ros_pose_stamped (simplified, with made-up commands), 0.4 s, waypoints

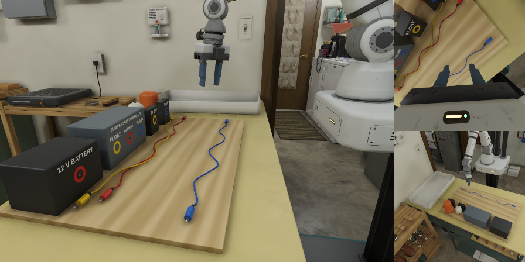R 526 -18 193, 9 -1 -100, -71 -70 -6, 49. Base. Camera 410 803 308, 18 -93 -33, -98 -19 -2
pose: {position: {x: 0.5258, y: -0.0177, z: 0.1932}, orientation: {x: -0.921, y: 0.386, z: -0.045, w: 0.012}}
gripper: {position: 0.0485}
base: {forward: 0.0000, left: 0.0000, turn_left: 0.000}

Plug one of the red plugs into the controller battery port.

pose: {position: {x: 0.5968, y: -0.1044, z: 0.1356}, orientation: {x: -0.792, y: 0.605, z: -0.083, w: -0.006}}
gripper: {position: 0.0230}
base: {forward: -0.0001, left: 0.0000, turn_left: 0.000}
